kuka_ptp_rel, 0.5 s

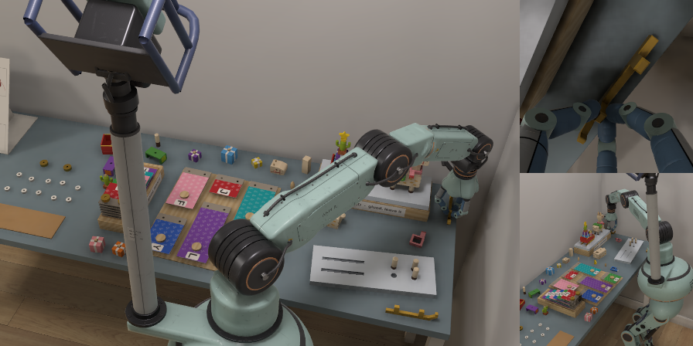R joints 41 68 43 6 64 45, 500 -454 32, -1 0 -100, 4 -100 0, 4, tips 0 -15 146, 6 4 146, -6 4 145. Torso joints 272. Base. Camera -798 -230 1354, 69 18 -70, 24 -97 -1

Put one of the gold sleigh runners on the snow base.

GRIP(31.7)
SET_thumb({thumb_x 0.0, thumb_y 12.1, thumb_z -9.2})
SET_index({index_x -13.8, index_y -7.4, index_z -15.7})
SET_middle({middle_x 13.6, middle_y -7.2, middle_z -16.5})
